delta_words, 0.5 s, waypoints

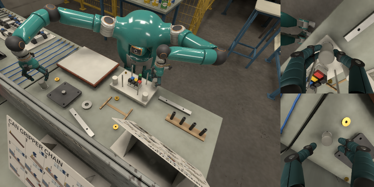R -553 677 605, 1 100 1, 97 -1 23, 57, tips 0 -37 146, 12 36 147, -12 36 146. L 154 676 626, -1 100 1, 23 1 -97, 26, tips 0 22 144, 12 -21 146, -12 -22 146. Base. Camera 765, 7 79 61, 100 -8 0

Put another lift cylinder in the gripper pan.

R right 0 open 1t500500500i500500500m500500500 L left 1 down 5 near 1 tipaway 0 close 15t500477489i500519493m500520492 B500500500
